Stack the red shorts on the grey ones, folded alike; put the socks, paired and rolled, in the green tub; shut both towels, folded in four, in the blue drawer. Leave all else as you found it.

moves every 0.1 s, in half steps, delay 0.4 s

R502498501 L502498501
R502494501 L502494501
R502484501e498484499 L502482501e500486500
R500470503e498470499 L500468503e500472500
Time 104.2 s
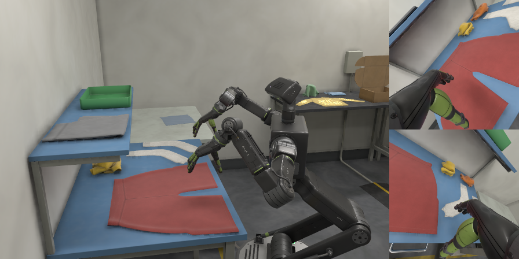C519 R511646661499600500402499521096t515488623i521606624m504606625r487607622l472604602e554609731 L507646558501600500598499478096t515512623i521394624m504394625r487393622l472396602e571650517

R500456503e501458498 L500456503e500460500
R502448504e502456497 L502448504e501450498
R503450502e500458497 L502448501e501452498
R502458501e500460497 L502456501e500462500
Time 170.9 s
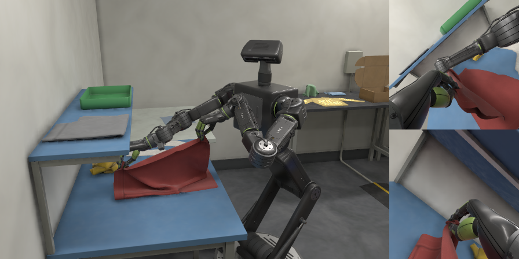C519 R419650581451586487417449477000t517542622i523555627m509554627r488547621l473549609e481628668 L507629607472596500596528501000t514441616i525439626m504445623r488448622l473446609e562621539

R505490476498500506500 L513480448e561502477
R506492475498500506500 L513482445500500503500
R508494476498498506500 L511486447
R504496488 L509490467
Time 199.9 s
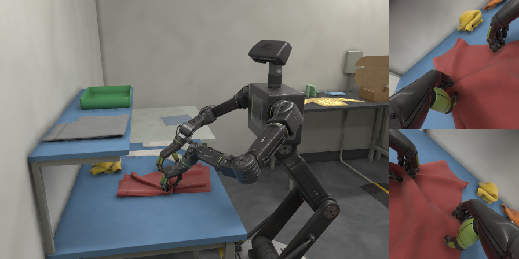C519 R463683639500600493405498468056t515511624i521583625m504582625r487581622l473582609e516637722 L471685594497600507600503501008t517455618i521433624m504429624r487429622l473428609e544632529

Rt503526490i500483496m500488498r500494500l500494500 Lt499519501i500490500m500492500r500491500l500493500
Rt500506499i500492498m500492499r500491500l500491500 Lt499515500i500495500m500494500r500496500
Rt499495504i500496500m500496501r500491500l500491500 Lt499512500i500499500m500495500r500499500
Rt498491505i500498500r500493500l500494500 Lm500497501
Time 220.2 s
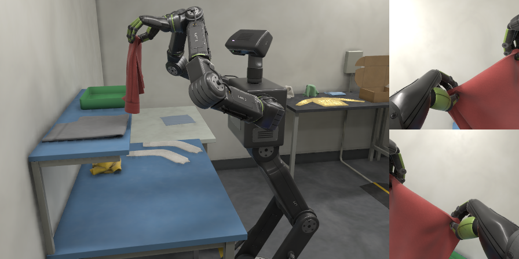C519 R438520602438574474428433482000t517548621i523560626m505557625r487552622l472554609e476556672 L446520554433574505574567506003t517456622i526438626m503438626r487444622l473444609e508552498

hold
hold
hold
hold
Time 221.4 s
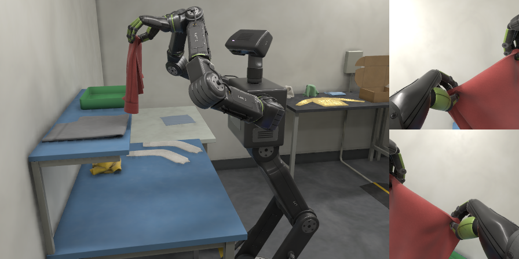C519 R438520602438574474428433482000t517548621i523560626m505557625r487552622l472554609e476556672 L446520554433574505574567506003t517456622i526438626m503438626r487444622l473444609e508552498

hold
hold
hold
hold
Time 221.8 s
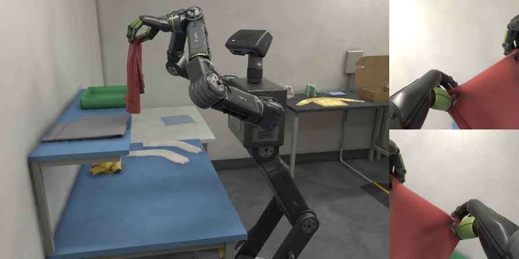C519 R438520602438574474428433482000t517548621i523560626m505557625r487552622l472554609e476556672 L446520554433574505574567506003t517456622i526438626m503438626r487444622l473444609e508552498

hold
hold
hold
hold
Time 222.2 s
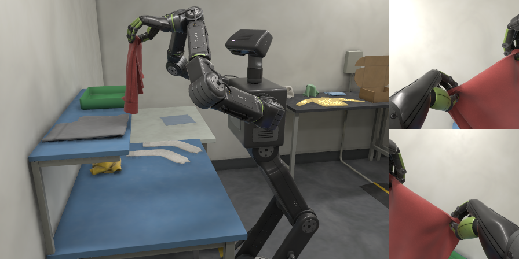C519 R438520602438574474428433482000t517548621i523560626m505557625r487552622l472554609e476556672 L446520554433574505574567506003t517456622i526438626m503438626r487444622l473444609e508552498

hold
hold
hold
hold
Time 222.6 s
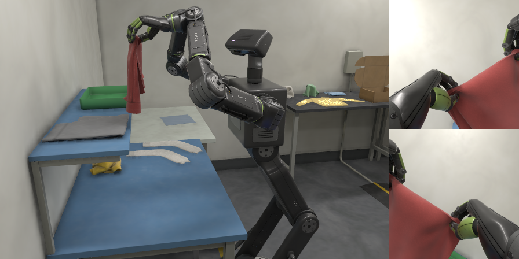C519 R438520602438574474428433482000t517548621i523560626m505557625r487552622l472554609e476556672 L446520554433574505574567506003t517456622i526438626m503438626r487444622l473444609e508552498

hold
hold
hold
hold
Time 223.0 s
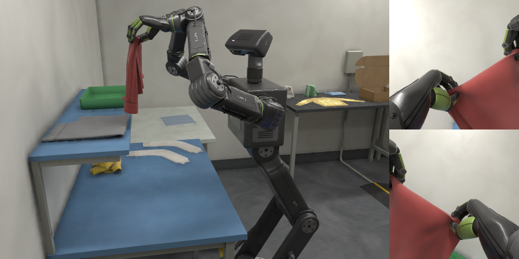C519 R438520602438574474428433482000t517548621i523560626m505557625r487552622l472554609e476556672 L446520554433574505574567506003t517456622i526438626m503438626r487444622l473444609e508552498

hold
hold
hold
hold
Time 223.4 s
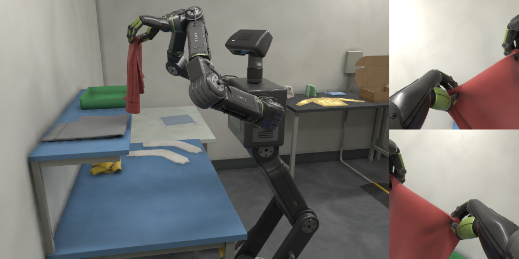C519 R438520602438574474428433482000t517548621i523560626m505557625r487552622l472554609e476556672 L446520554433574505574567506003t517456622i526438626m503438626r487444622l473444609e508552498

hold
hold
hold
hold
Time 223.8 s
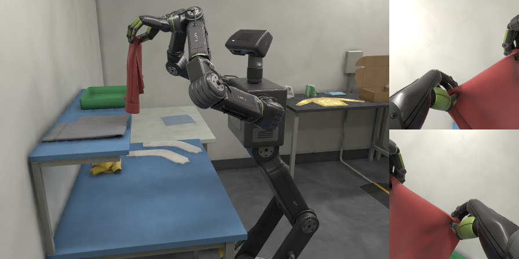C519 R438520602438574474428433482000t517548621i523560626m505557625r487552622l472554609e476556672 L446520554433574505574567506003t517456622i526438626m503438626r487444622l473444609e508552498

hold
hold
hold
hold
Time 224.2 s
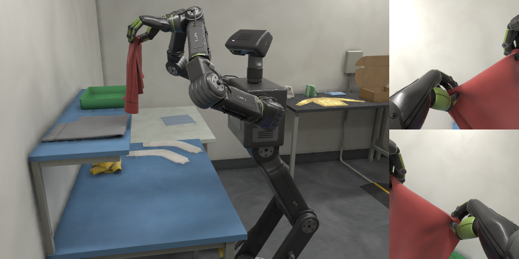C519 R438520602438574474428433482000t517548621i523560626m505557625r487552622l472554609e476556672 L446520554433574505574567506003t517456622i526438626m503438626r487444622l473444609e508552498

hold
hold
R501496498 L501498498
R488498489500500503500 L488498486500500503500
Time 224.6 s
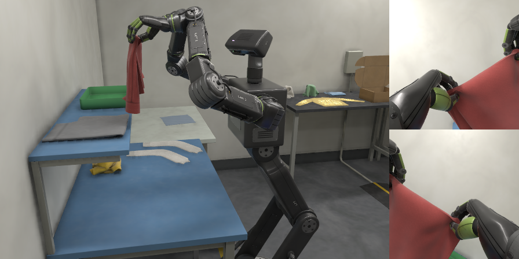C519 R438520602438574474428433482000t517548621i523560626m505557625r487552622l472554609e476556672 L446520554433574505574567506003t517456622i526438626m503438626r487444622l473444609e508552498

R475498477499500504500 L473498476499500504500
R466500468498500506500 L465498470500500507500
R466498468497502508500 L463498469500500507500
R467498471498502506500 L465498470500500507500
R467498474498500506500 L467496471500500507500
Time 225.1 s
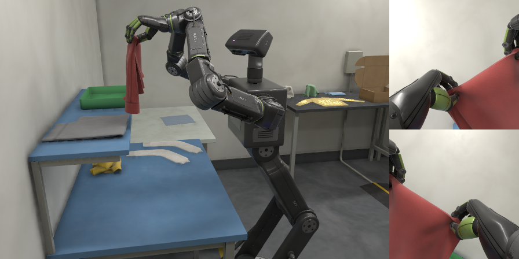C519 R437519601437573474428433482000t517548621i523560626m505557625r487552622l472554609e476556672 L444520553432573505574568506003t517456622i526438626m503438626r487444622l473444609e508553497

R468498477499500509500 L469496475500500507500
R468498477499502509500 L465496477500498507500
R466498478498502506500 L464498479500500507500
R464498479498500506500 L464498479500500507500m501515493
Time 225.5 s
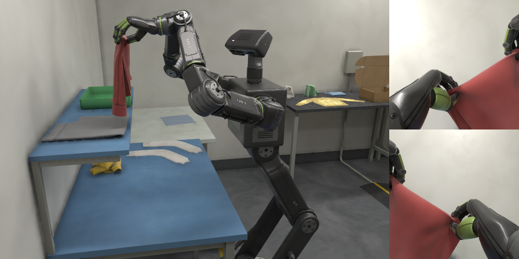C519 R429520594434571473431430483000t517548621i523560626m505557625r487552622l472554609e474557667 L435520547429570505571571505003t517456622i526438626m503438626r487444622l473444609e508557495

R464498479497500508500 L463498476500500507500
R465498480497502508500 L462498480499500509500e498506499
R466498483498502506500 L463496483499500509500e496506502
R465498484498500506500 L464496481500498507500t504466479
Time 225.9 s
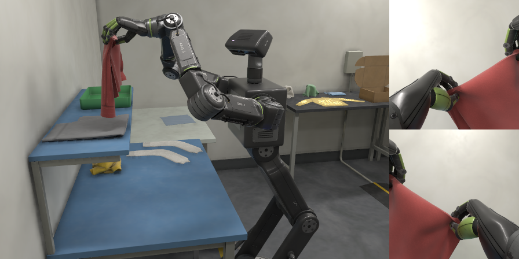C519 R420520588431567473435426484000t517548621i523560626m505557625r487552622l472554609e473558662 L426520540426567505567574505003t517456622i526438626m503438626r487444622l473444609e507560494

R462498485497500508500e497502483 L463498483500498507500
R461498486498502506500 L461498486500500507500
R459498488498502506500 L458496487i494527488
R459500488498500506500 L459498485499500504500
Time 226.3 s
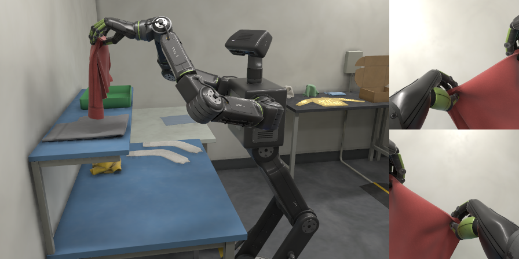C519 R411520583428564473438423486000t517548621i523560626m505557625r487552622l472554609e472560657 L417520535422563504563577505002t517456622i526438626m502438626r487445622l473444609e506562494

R459500488498500506500 L459498485500498507500
R457500488498500506500 L459500485500498507500
R457500488498502506500 L458500487
R455500490498502506500 L458500487498498506500
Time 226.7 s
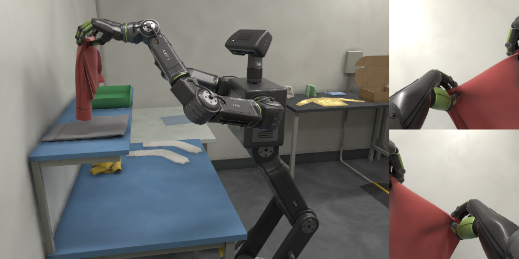C519 R401520579425560473441420487000t517548621i523560626m505557625r487552622l472554609e472560653 L407520531420560504561579505002t516455622i524437626m502438626r487445622l473444609e504564496

R457500491 L458500487500498507500l500501500
R459502492498500506500 L458502490500498507500
R460502494498502506500 L460500491
R461504496498502506500 L461502492499500504500
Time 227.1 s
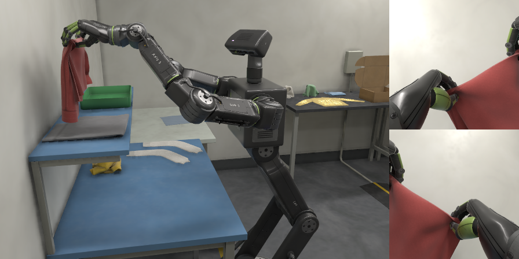C519 R392520576423558473443419488000t517548621i523560626m505557625r487552622l472554609e472560647 L398521528419558503558581505002t516455622i522437627m502438626r487445622l473444609e501564500

R465504497 L465504494501500506500
R467510498499500504500e514484463 L468510497501498506500
R470520501e511488468 L471520496
R475526504e507496470 L474526498
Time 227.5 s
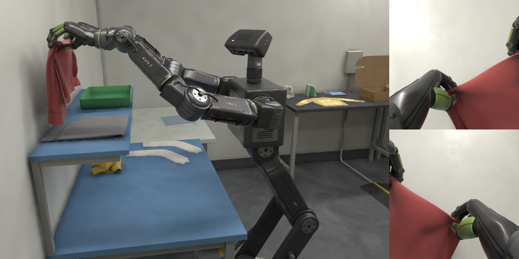C519 R380521572421555473446416489000t517548621i523560626m505557625r487552622l472554609e473559639 L386522525416555502555584505002t516455622i522437627m502438626r487445622l473445609e498564506

R486518505e504498478 L484518501
hold
hold
hold
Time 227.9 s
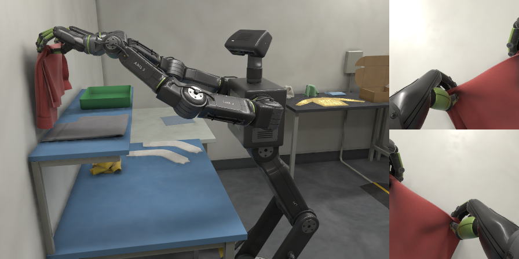C519 R372525571420553473448415489000t517548621i523560626m505557625r487552622l472554609e475557632 L378526523415553502553585505002t516455622i522437627m502438626r487445622l473445609e495563511

R508498506
hold
hold
hold
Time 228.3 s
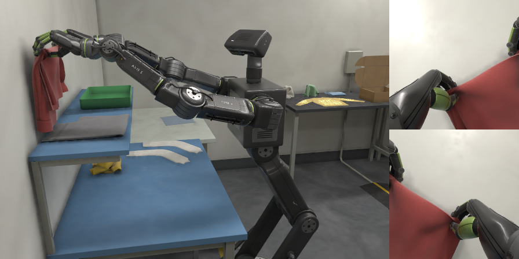C519 R370527571420553473448415489000t517548621i523560626m505557625r487552622l472554609e476557631 L376528523415553502553585505002t516455622i522437627m502438626r487445622l473445609e494564513

hold
hold
hold
hold
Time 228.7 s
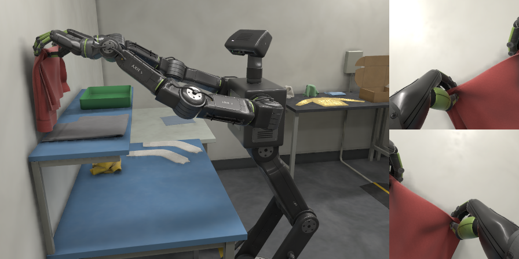C519 R370527571420553473448415489000t517548621i523560626m505557625r487552622l472554609e476557630 L376528523415553502553585505002t516455622i522437627m502438626r487445622l473445609e494564513

hold
hold
hold
hold
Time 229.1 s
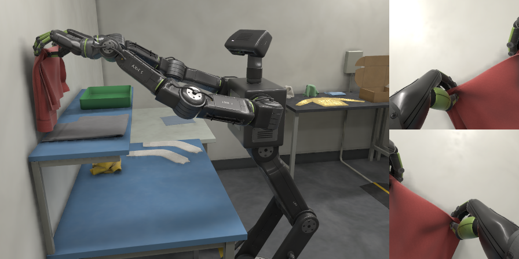C519 R370527571420553473448415489000t517548621i523560626m505557625r487552622l472554609e476557630 L377528523415553502553585505002t516455622i522437627m502438626r487445622l473445609e494564513

hold
hold
hold
hold
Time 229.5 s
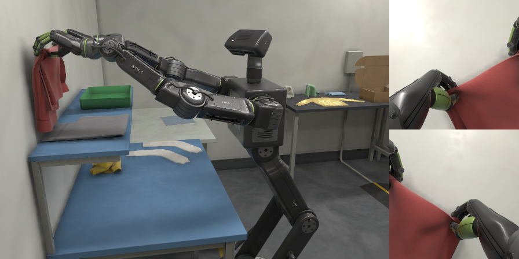C519 R370527571420553473448415489000t517548621i523560626m505557625r487552622l472554609e476557630 L376528523415553502553585505002t516455622i522437627m502438626r487445622l473445609e494564513

hold
hold
hold
hold
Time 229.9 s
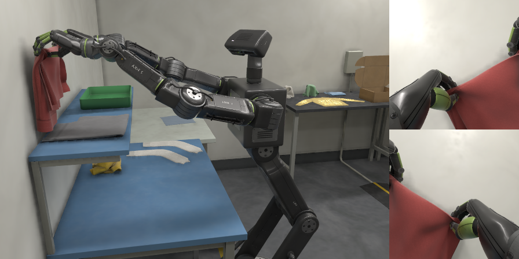C519 R370527571420553473448415489000t517548621i523560626m505557625r487552622l472554609e476557630 L376528523415553502553585505002t516455622i522437627m502438626r487445622l473445609e494564513

hold
hold
hold
hold
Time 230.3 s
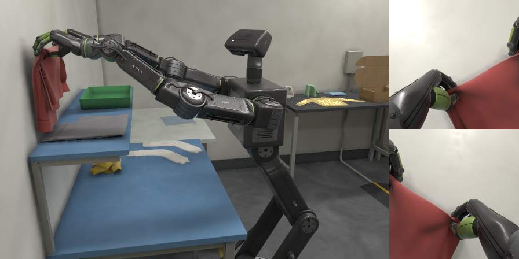C519 R370527571420553473448415489000t517548621i523560626m505557625r487552622l472554609e476557630 L376528523415553502553585505002t516455622i522437627m502438626r487445622l473445609e494564513

R513512507500500497500 L512512504500500497500
R520526507500500493500e487512532 L519526504499500494500
R523532509500500493500e485514541 L522532504500500493500
R526530509502500494500 L525528506500500493500
R529530508503500492500 L528526505500500493500e509516474
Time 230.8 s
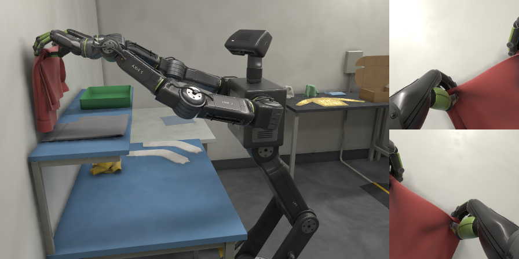C519 R371527571420553473448415489000t517548621i523560626m505557625r487552622l472554609e476557630 L377528523415553502553585505002t516455622i522437627m502438626r487445622l473445609e494564513

R530528509501500491500 L530526507500500493500
R531528508501500491500 L531528505501500491500
R531526508501500491500 L531526505501500491500
R530526507500500493500 L530524507500500493500
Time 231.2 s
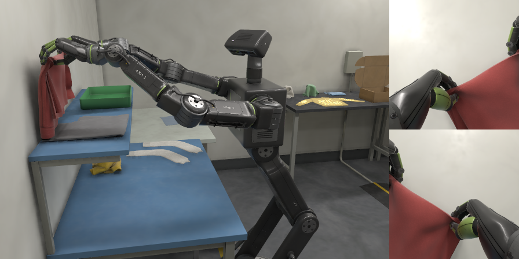C519 R375534571422557473444418488000t517548621i523560626m505557625r487552622l472554609e473560640 L381535524418557502557582506002t516455622i522437627m502438626r487445622l473445609e495569507

R529526508500500493500 L530526507500500493500
R529526508502500494500 L530526507500500493500
R529526508502500494500 L528526505500500493500
R528528505502500494500 L528526505
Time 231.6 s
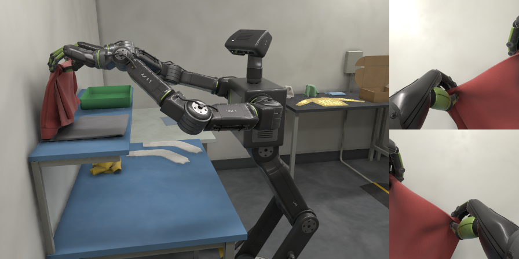C519 R381541572426562474439422487000t517548621i523560626m505557625r487552622l472554609e471563646 L387541525421562503562578506002t515455622i522437627m502438626r487445622l473445609e498573501

R530526507502500494500 L528528505502500494500
R529526508502500494500 L530528507500500493500
R527526507500500493500 L530526507500500493500
R528526505 L528526505
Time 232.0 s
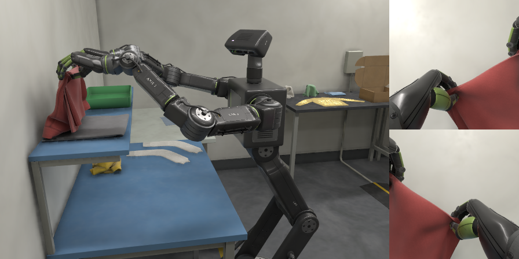C519 R387547573429565475436425487000t517548621i523560626m505557625r487552622l472554609e470567652 L393547526424565503565575506002t515455622i522437627m502438626r487445622l473445609e501577496

R530526507501500496500 L528526505501500496500e516510482
R529526508502500494500 L528526505500500493500
R525522506502500494500 L528522505500500493500
R516514504 L519514504
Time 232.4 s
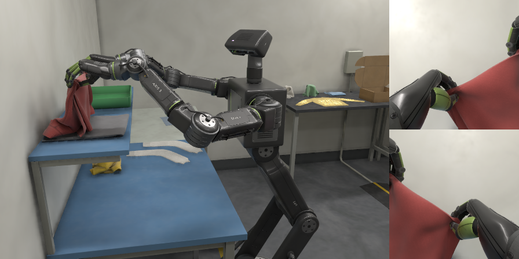C519 R393553574432569475432428486000t517548621i523560626m505557625r487552622l472554609e469570656 L398554527427568503568573507002t515455622i522437627m502438626r487445622l473445609e503581492

R508504503
hold
hold
hold
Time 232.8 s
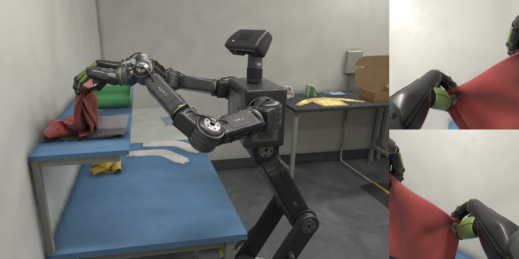C519 R398559575434571476430430486000t517548621i523560626m505557625r487552622l472554609e469573659 L404560528430571503571570507003t515455622i522437627m502439626r487445622l473445609e507583488

hold
hold
hold
R514508505 L512508504
R523518506 L521518505499500502500
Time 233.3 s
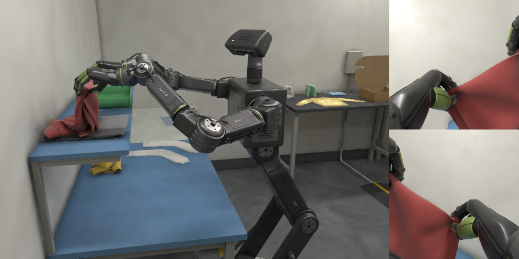C519 R398560575434571476430430485000t517548621i523560626m505557625r487552622l472554609e469573659 L404560528430571503571570507003t515455622i522437627m502439626r487445622l473445609e507584488

R527522507499500502500 L524522505
R527520507 L525520503500500503500
R525522506 L525522506
R525522506500500503500 L524522505
R524522508 L524522505499500502500
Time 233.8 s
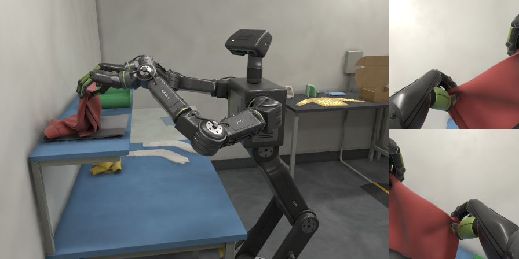C519 R400562575434571476430430485000t517548621i523560626m505557625r487552622l472554609e469575661 L406562528430571503571570507003t515455622i522437627m502439626r487445622l473445609e509585487

R524524508 L524522505
R525522506 L524520505
R525522506499500502500 L524522505500500503500
R525522506 L524522505
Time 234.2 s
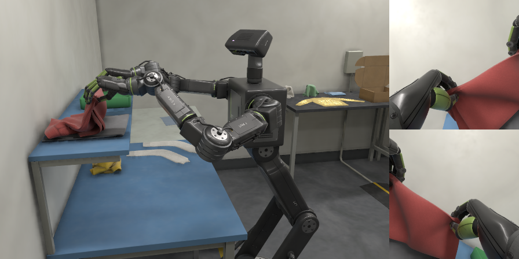C519 R406568576433570476431429486000t517548621i523560626m505557625r487552622l472554609e469579664 L412568529429570503570571507003t515455622i522437627m502439626r487445622l473445609e512589484

R524524505499500502500 L524524505499500502500
R524524505500500503500 L524524505499500502500
R525522506499500504500 L524522505499500504500
R525524506499500504500e503512507 L524522505
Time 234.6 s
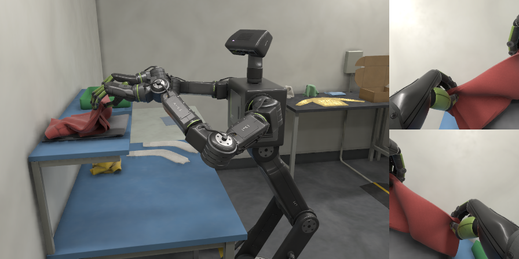C519 R411573577432569475432428486000t517548621i523560626m505557625r487552622l472554609e469583666 L416574529427569503569572507002t515455622i522437627m502439626r487445622l473445609e516593481

R524524508499500504500 L524524505499500504500
R523524506 L524524505499500504500
R523524506500500503500 L523526506500500503500
R523524506499500504500 L523524506499500504500
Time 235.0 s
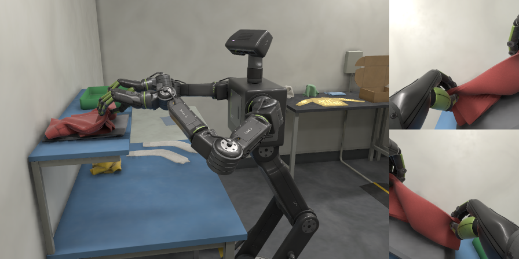C519 R415578578431567475434426486000t517548621i523560626m505557625r487552622l472554609e470587668 L421578530426567503567574506002t515455622i522437627m502439626r487445622l473445609e520597479

R523524506499500504500 L522522504
R514514505 L515512503
hold
hold
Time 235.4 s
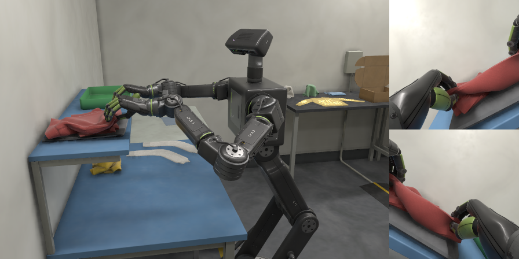C519 R421584579428565474436424486000t517548621i523560626m505557625r487552622l472554609e470590670 L426585531424565503565576506002t515455622i522437627m502439626r487445622l473445609e524601477

hold
R503496502 L503496502
R505494504t503525485i497478491m500490495r500502500l500501500 L505494504t504472484i498524490m503513495r501501500l500498500
R508490503t500505497i497491496m500500498r500508500l499508501 L506492502t502492496i498512495m502504497r500494500l500493500
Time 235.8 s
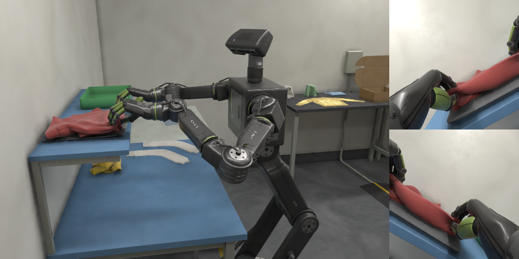C519 R423586579427564474437423487000t517548621i523560626m505557625r487552622l472554609e471593671 L428587531423564503564577506002t515455622i522437627m502439626r487445622l473445609e527603476

R508490503t498488503i497499499m500504500r500508499l500508500 L506490502t500509502i498503498m502500499r501493500l501494500
R510490503500500497500t497473504i496512500m500515500r500518500l500517500 L509488504t498523502i498490499m501490499r501487499l500484500
R512490504t498479504i497504500m500507501r500506500l501506500 L514490505500500497500t499516503i498497500m501497500r500494500l500493500
R518490506501500496500t499475501i498516500m500515500r501511500l501515500 L518492506501500496500t499524501i498485500m500486500r500487500l499485500e502484494
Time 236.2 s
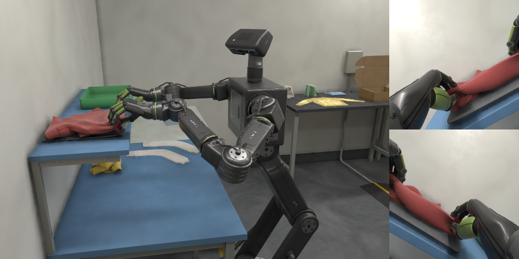C519 R423586579427564474437423487000t518548621i527559626m504557625r487553622l472554609e471593671 L428587531423564503564577506003t516456622i524437626m503438626r487444622l473444609e527603476

R523492506502500494500t500495500i499503500m500502500r500503500l501504500e498486499 L523492506500500493500t500506500i499496500m500496500r500495500l500495500
R525492506502500494500t500492500i500509500m500508500r500511500l500510499e498488499 L525494506t500507500i500492500m500492500r500491500l500490500
R525492506501500496500t500499500i500503500m500503500r500507500l500504499e500490497 L525492506501500496500t500500499i501498500m500497500r500496500l500496499
R524494505500500497500t500496500i500506500m500506500r500507500l500507500 L524494505501500496500t500503500i500496500m500495500r500494500l500494499
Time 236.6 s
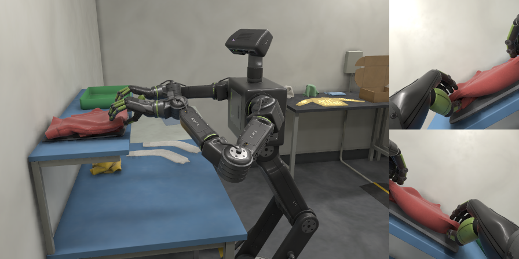C519 R425585579428565474436424487024t515528624i522567626m504568625r487567622l472568610e470592671 L430585531424565503565576506025t515473624i522432625m504432625r488433622l473432610e527602475

R522496504501500496500t500497500r500504500 L523494506501500496500t500504500i500496500m500496500r500496500l500496500
R522498504501500496500t500497500i500503500m500503500r500503500l500503500 L523496506501500496500l500497500
R524494505501500496500t500496500i500503500m500503500r500503500l500502500 L524496505500500497500t500503500i500497500m500497500r500497500l500497500
R525496506501500496500l500502500 L525496506498500496500
